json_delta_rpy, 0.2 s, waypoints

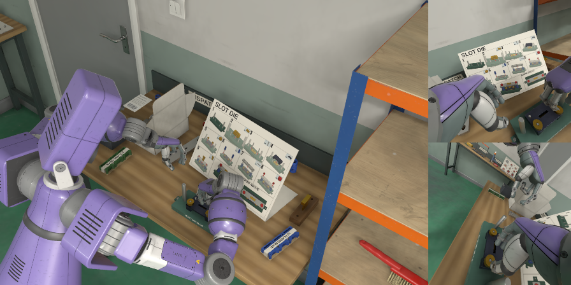R 484 -164 105, 1 1 -100, 28 96 1, 33, tips 15 23 124, 24 70 125, 6 71 125, -10 40 66. L 513 5 181, -3 -32 -95, -99 14 -2, 29, tips 15 -25 125, 24 -69 125, 6 -69 125, -10 -40 66. Base. Camera -361 -878 1398, 58 47 -67, 63 -78 -1

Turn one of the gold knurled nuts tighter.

{"right": {"position": {"x": 1.6, "y": -3.8, "z": -18.0}, "rotation": {"roll": -0.3, "pitch": 0.3, "yaw": 1.4}, "grip": 0.35, "thumb": {"thumb_x": 0.3, "thumb_y": 0.2, "thumb_z": -0.3}, "index": {"index_x": 0.0, "index_y": 0.4, "index_z": 0.0}, "middle": {"middle_x": 0.0, "middle_y": 0.8, "middle_z": 0.2}, "ring": {"ring_x": -0.1, "ring_y": 0.8, "ring_z": -0.7}}, "left": {"position": {"x": -0.1, "y": -0.1, "z": 0.1}, "grip": 0.29, "thumb": {"thumb_x": -0.2, "thumb_y": -0.4, "thumb_z": -0.3}, "index": {"index_x": 0.0, "index_y": -0.2, "index_z": 0.0}, "middle": {"middle_x": 0.0, "middle_y": -0.2, "middle_z": 0.1}, "ring": {"ring_x": 0.0, "ring_y": -0.1, "ring_z": -0.5}}}
